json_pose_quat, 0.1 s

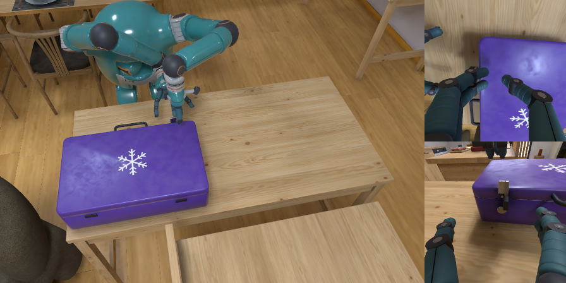R 439 130 114, 92 12 -36, 13 -99 1, 126, tips 0 -76 146, 12 74 147, -12 74 146. L 565 137 198, 1 -1 -100, 100 0 1, 21, tips 0 19 146, 12 -19 147, -12 -19 147. Base. Camera 1386 76 1097, -60 14 -79, 21 98 1
{"right": {"position": [0.439, 0.130, 0.114], "rotation": [0.033, -0.824, -0.055, -0.563], "gripper": 0.126, "thumb": [0.000, -0.076, 0.146], "index": [0.012, 0.074, 0.147], "middle": [-0.012, 0.074, 0.146]}, "left": {"position": [0.565, 0.137, 0.198], "rotation": [0.006, 0.709, 0.706, -0.001], "gripper": 0.021, "thumb": [0.000, 0.019, 0.146], "index": [0.012, -0.019, 0.147], "middle": [-0.012, -0.019, 0.147]}, "base": [0.000, 0.000, 0.000]}

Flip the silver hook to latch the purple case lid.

{"right": {"position": [0.438, 0.129, 0.115], "rotation": [0.034, -0.827, -0.050, -0.559]}, "left": {"position": [0.565, 0.141, 0.200], "gripper": 0.032, "thumb": [0.000, 0.028, 0.146], "index": [0.012, -0.027, 0.147], "middle": [-0.012, -0.027, 0.147]}}
